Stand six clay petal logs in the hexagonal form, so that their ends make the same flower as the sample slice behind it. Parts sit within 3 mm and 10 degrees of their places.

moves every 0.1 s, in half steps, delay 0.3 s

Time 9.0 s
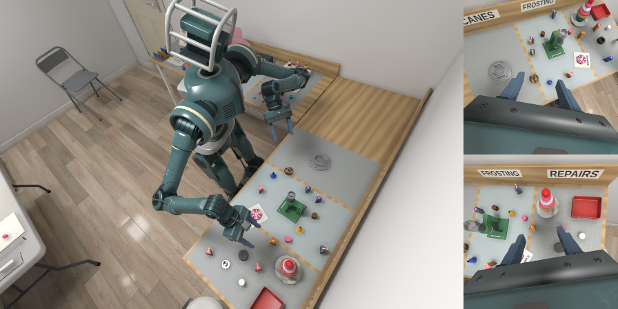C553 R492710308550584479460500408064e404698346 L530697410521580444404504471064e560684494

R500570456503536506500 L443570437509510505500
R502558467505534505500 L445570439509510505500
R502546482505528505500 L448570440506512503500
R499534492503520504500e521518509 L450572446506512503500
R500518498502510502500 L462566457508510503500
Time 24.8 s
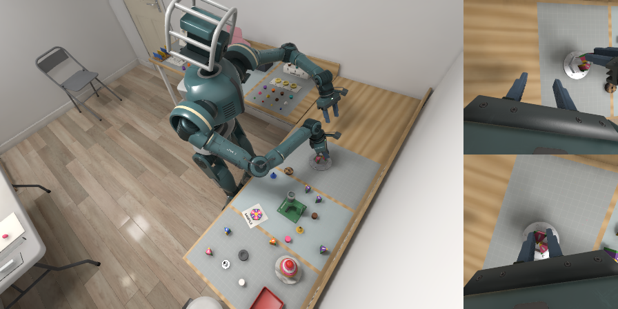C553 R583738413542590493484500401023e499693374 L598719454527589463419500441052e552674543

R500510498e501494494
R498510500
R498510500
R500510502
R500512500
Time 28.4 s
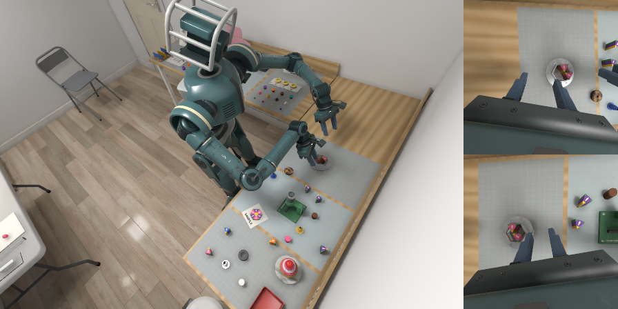C553 R563731398538590480452501412036e490690356 L591722433526589463419500441052e558680525

R410500431500534502500e438480446 L466512400
R410502433500536502500e436476448 L464512400
R412502431500536500500e429482455 L464512400
R410502431500534500500e420488460 L464512398
R410502431500534502500 L464514398
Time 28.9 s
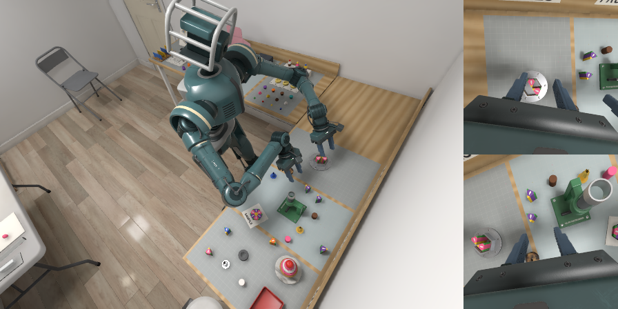C553 R538731380529591469426501432052e475685339 L581725405527589464419500441052e560686499

R410502433500534502500 L466516400
R413500435500534500500 L469522405
R413500435500534500500 L470528413
R412500433500534500500 L475534431
R412502433500534500500 L483540450
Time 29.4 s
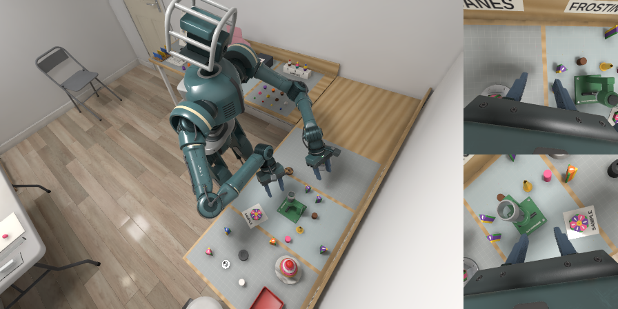C553 R514731361517591461409500460052e453680328 L572730377527589464419500441052e554686472

R410500433500534500500 L492540471
R411500435502534502500 L496532488
R410500433502534502500 L499518496
R412500433500534500500
R412500433500534500500
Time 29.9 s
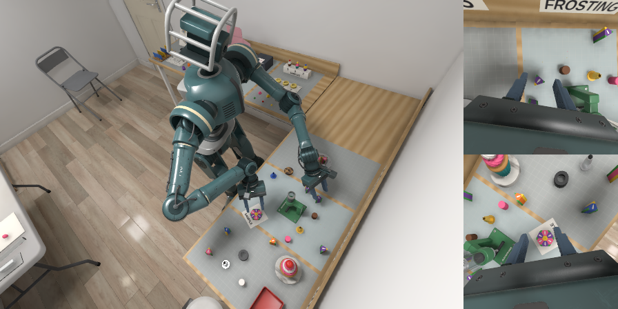C553 R490731343505591458400501491052e426670324 L566739360527589464419500441052e543685454

R412500433500534500500
R413502435500532500500 L500500502
R413506435500534500500
R415510437500534500500
R421518440500534500500
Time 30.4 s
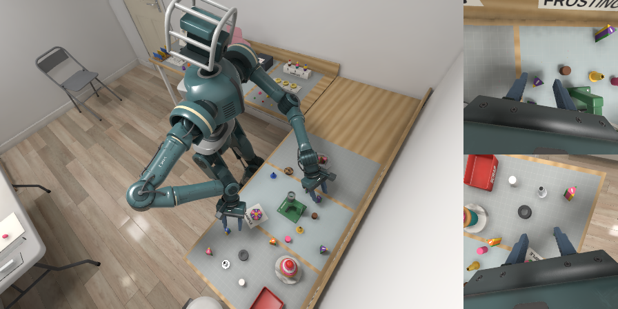C553 R466731324491591459403500523052e404652329 L566741359527589463419500441052e542686454

R433528451500534500500
R451534464500532500500
R471536478500526500500
R488532489500518500500
R496518499500510500500
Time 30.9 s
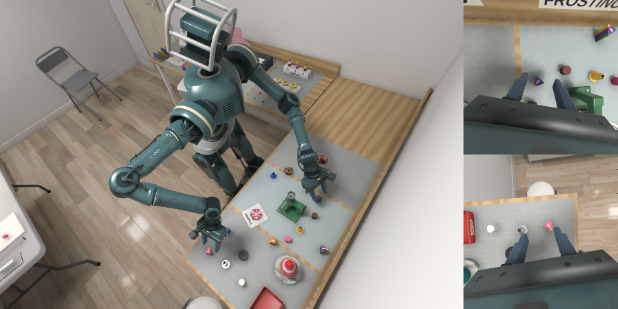C553 R444735308479591464415501553052e395641335 L566741360527589463419500441052e542686454

hold
hold
R502500500
L500502500500500500492
L500512498
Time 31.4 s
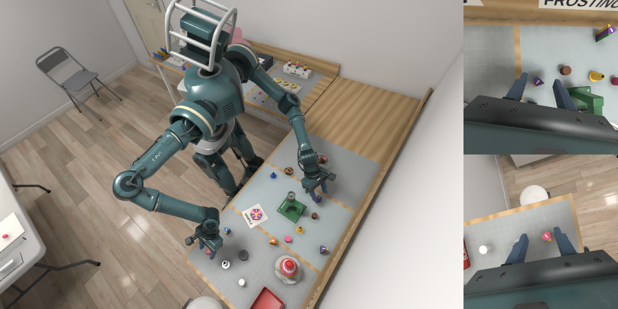C553 R440741305473591468424500565052e397644333 L566741360527589463419500441052e542686454

L498522500500500500483
L498526500
L500522498
L500512500
L500504500500500498500
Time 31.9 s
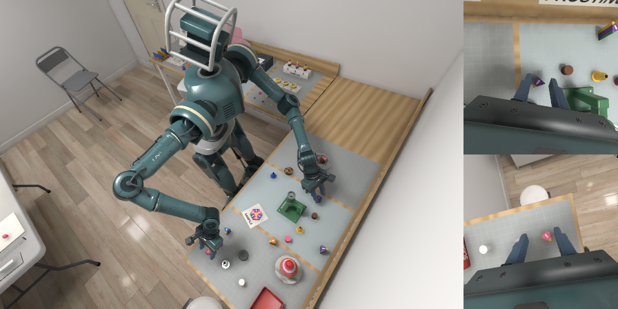C553 R440741305473591468424500565052e397644333 L566744360527589464419500441033e541687454

hold
L500500500500500500487
hold
hold
L500498500500500500495
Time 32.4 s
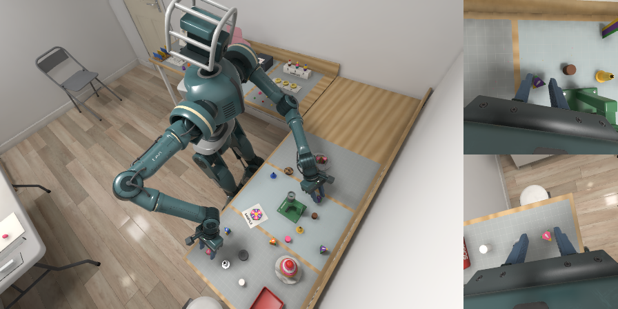C553 R440741305473591468424501565052e397644333 L566747360527589463419500441033e540688453

hold
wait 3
L500486500
L500470502500502500500
L503452510500506500500
L507442523500508500500
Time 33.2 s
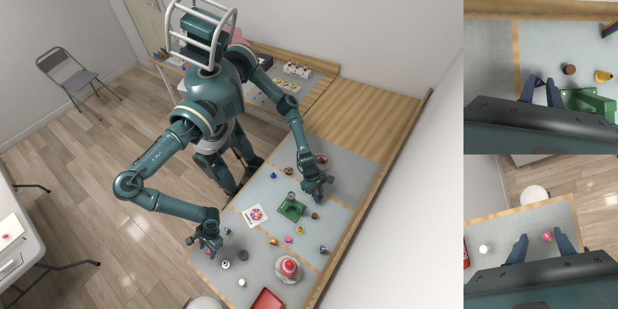C553 R440741305473591468424500565052e397644333 L566747360527589464419500441023e540688453

L512440547500510502500
L520448570502512502500
L524466586502512500500
L525482594500510500500
L525496597500510502500
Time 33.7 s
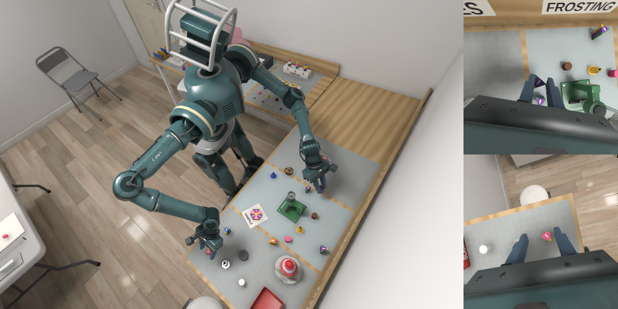C553 R440742305473591468424500565052e397644333 L568732367524589462416500447023e548685461

L527502597500512502500
L527506593500512502500
L523510584500512502500
L518514572502510500500
L516516556502510500500
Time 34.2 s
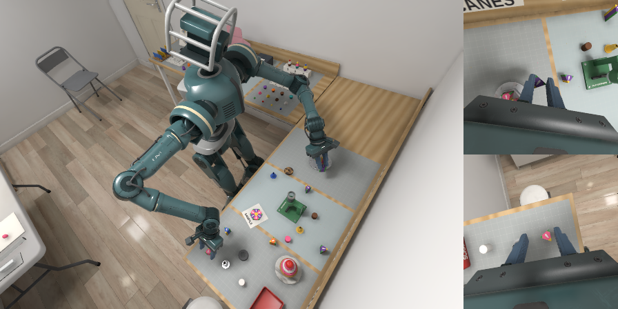C553 R440741305473591468424500565052e397644333 L575728392521589459410500456023e559686487

L511518539500508500500
L505520522500506500500
L503514510500504500500
hold
hold
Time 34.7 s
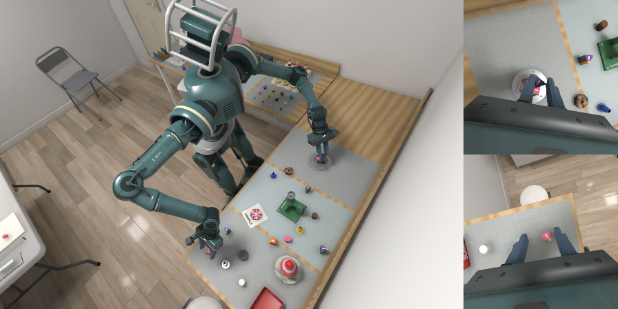C553 R440741305473591468424501565052e397644333 L579733408517589458407500464023e560686505

hold
L500502500
L500506502
L498510502
L500510502
L500510502
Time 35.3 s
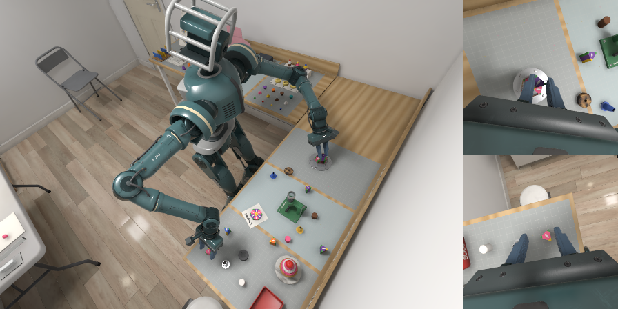C553 R440741305473591468424501565052e397644333 L579734409516589457406500465023e559687506

L500510502
L500510502
L500508502
L500508502
L500510502
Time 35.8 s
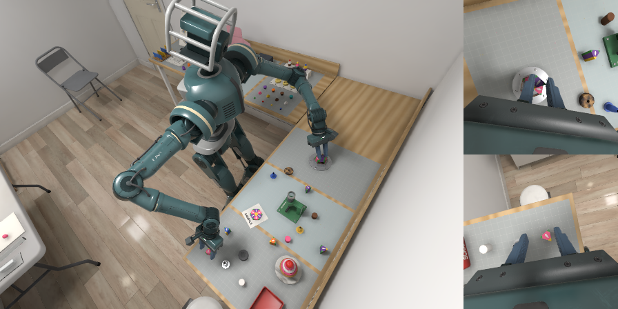C553 R440741305473591468424501565052e397644333 L579737409516589457406500465023e559688507

L500512502
L500510500
L500510500
L500510500
L500510500
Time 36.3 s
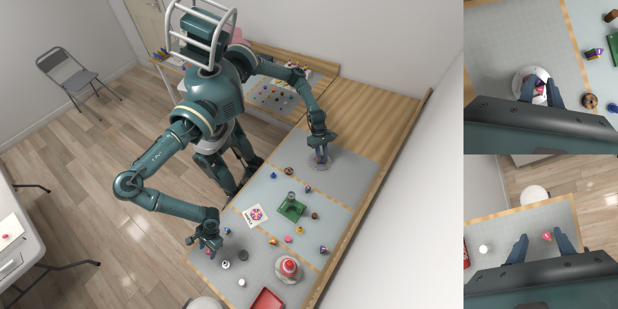C553 R440741305473591468424500565052e397644333 L579739410516589457406500465023e558689507

L500510500
L500510500
L500510500
L500508500500500500510
L500502500500500500505
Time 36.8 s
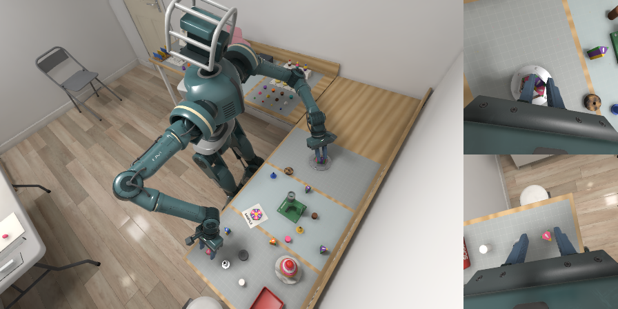C553 R440741305473591468424501565052e397644333 L579742410516589457406500465023e557690507

L500500500
hold
hold
hold
hold
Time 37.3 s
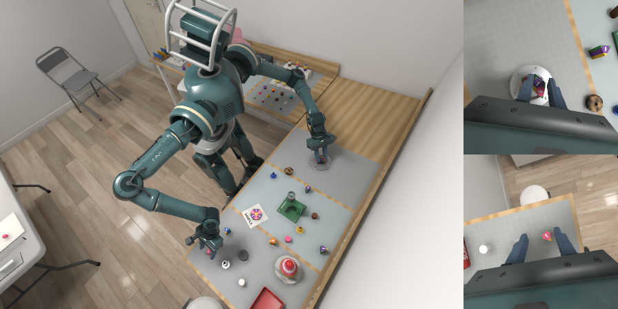C553 R440741305473591468424501565052e397644333 L579744410516589457406500465028e557690507

hold
R497512504500500502492
R493524507500498502482
R495530507
R496526503
R498514500
R500504500
hold
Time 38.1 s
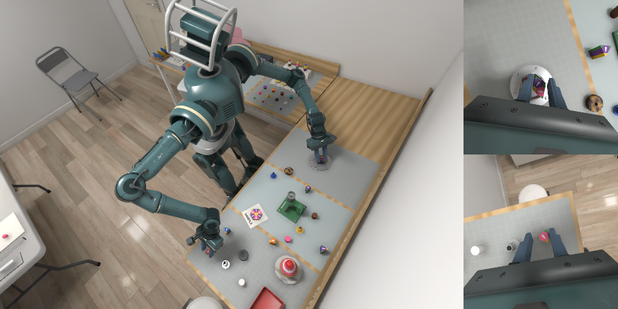C553 R439746306473591468423500564034e399645332 L579744410516589457406500465028e557690507

R500500500500500500486
hold
hold
hold
hold
R500500500500500500495
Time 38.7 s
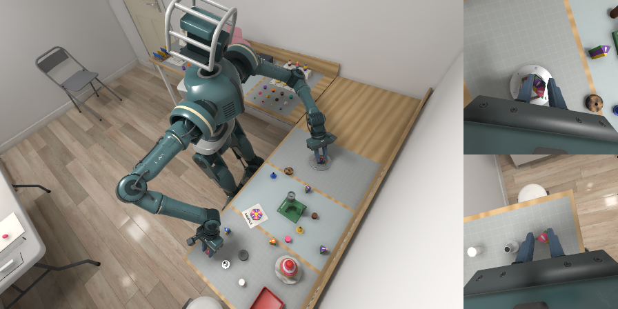C553 R439748306473591468423500564024e399646332 L579744410516589457406500465028e557690507

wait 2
R502482502500498500500 L500484502
R504464503500492500500 L501466506500502500500
R515450510500482500500e480480515 L509450521500506500500
R529442518500470500500e480480517 L518442540500512500524
R544448528500464500500e485488512 L527446565500516502500
R555464537500464502500 L535454582500516502500
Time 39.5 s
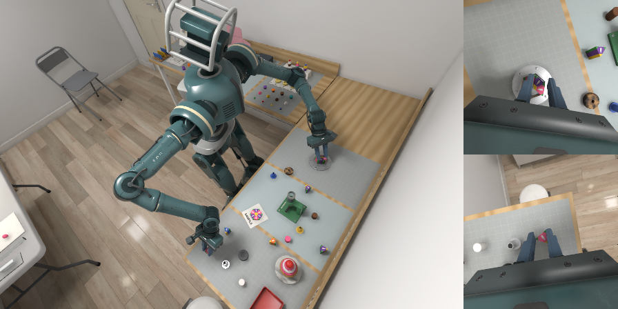C553 R440742307474591467420500561023e398644333 L580739411516589457406500466028e558689508

R566478540500462500500 L541464591500518500500
R570488543500462500500 L541468595500518500500
R570496543500462500500 L539474594500518502500
R570500543500462500500 L538476588500518502500
R571500545500462500500 L534480576500518500500
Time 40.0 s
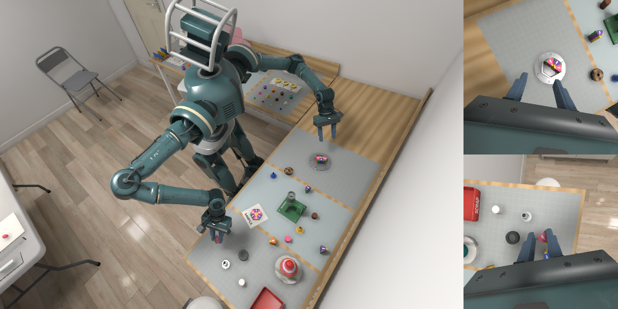C553 R454732316487591460405500530023e396643334 L588726431509589455402500481052e559680524

R569500547500462500500 L527484563500518500500
R567500547500460500500 L521488548502514500500
R565500548500460500500 L514492532502510500500
R567500549500462500500 L506496515
R565500552500462500500
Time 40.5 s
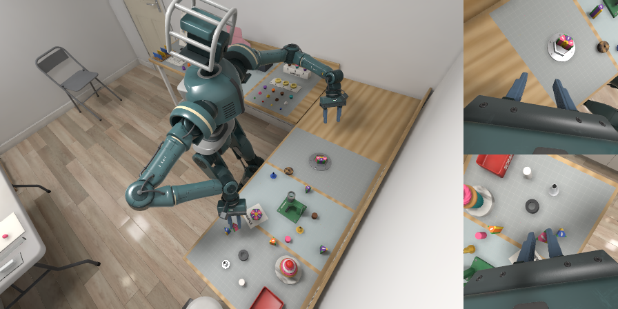C553 R473732328502591458400499495023e405653329 L597720452501589454400500497052e554674539

R563500550500462500500 L500500500
R564500552500462500500e554538493
R564500552500462500500e558532494
R564500552500462500500
R564502554500462500500
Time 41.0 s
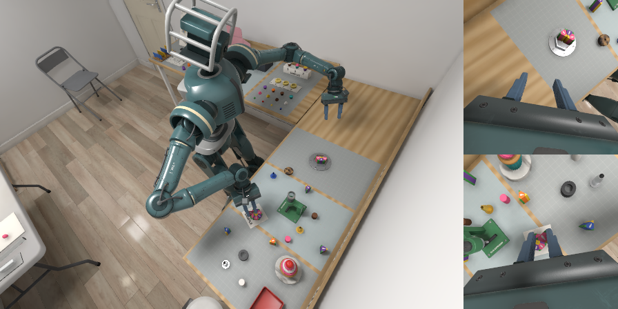C553 R489731341515591461407499462023e417665325 L598719455500589455400500500052e554673540

R562500554500462500500
R562500554500462500500
R562500554500460500500
R562500556500460500500
R560500554500462500500
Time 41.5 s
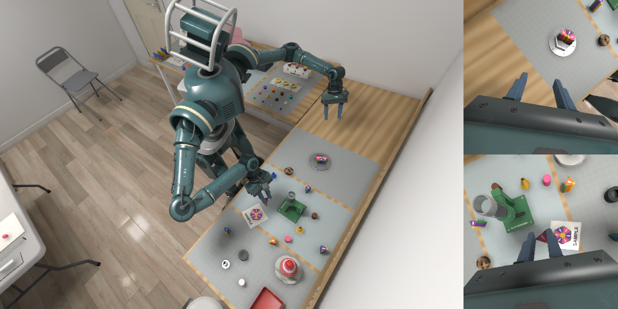C553 R506732355528591469427499432023e433674325 L598719455500589455400500500052e554672540

R560498554500462500500
R560498554502462500500e558508514
R560500556502462500500e558504514
R560500556500462500500
R560500556500462500500
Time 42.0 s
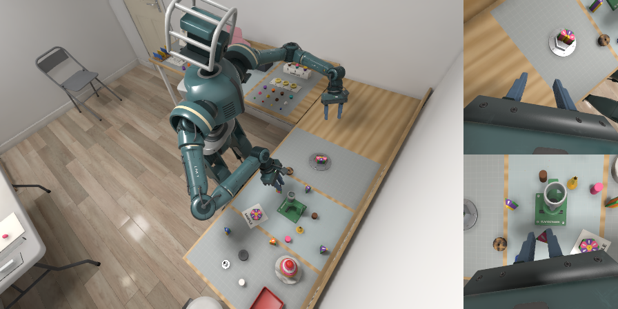C553 R524732372538591482460499409023e449681328 L598719455500589455400500500052e554672540

R560500554500462500500
R558498555500462498500
R560498556500462498500
R560500556500462500500
R560500554500462500500
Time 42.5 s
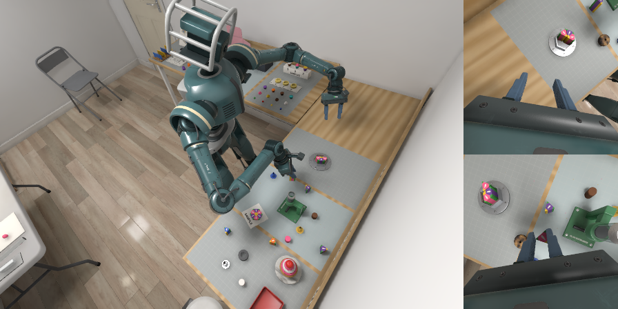C553 R541732387541591497495500400023e466682333 L598719455500589455400500500052e554672540

R560498554500462500500
R558498557500462500500
R560500556500462500500e556486541
R560500554500462500500
R560500554500462500500
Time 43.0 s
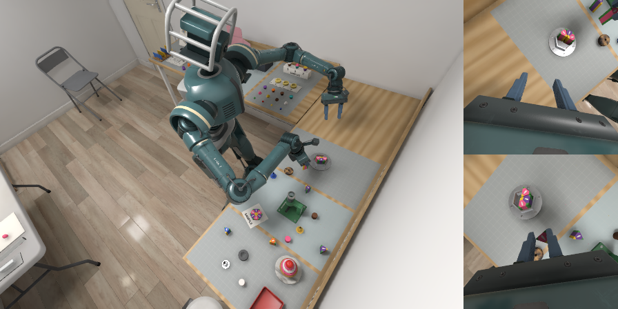C553 R557732403540591513531500405023e481682342 L598719455500589455400500500052e554672540

R556504555500462500500
R555504551500462498500
R549508546500462500500
R537512533500470500500
R523514521500478498500
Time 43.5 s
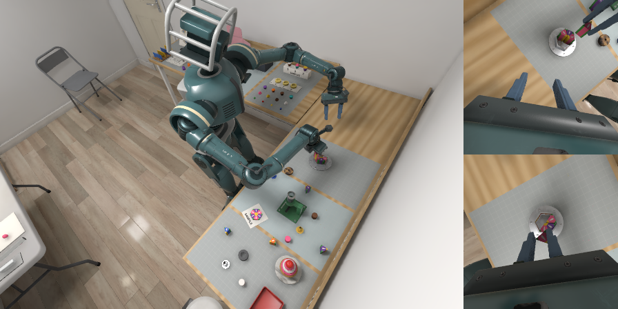C553 R572732417533591525560500420023e496679355 L598719455500589455400500500052e554672540

R511510509500488498500
L500500500
hold
hold
R498502500
